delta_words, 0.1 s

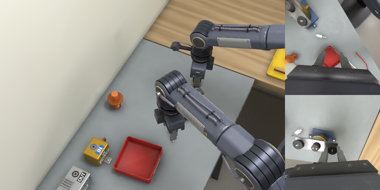R 155 1177 912, -1 100 0, 22 0 97, 27. L 48 1126 678, 0 100 0, 31 0 -95, 46. Camera 1291, -3 81 58, 100 3 0

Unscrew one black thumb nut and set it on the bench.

R right 1 up 5 away 2 ccw 28 close 27 L right 0 cw 28
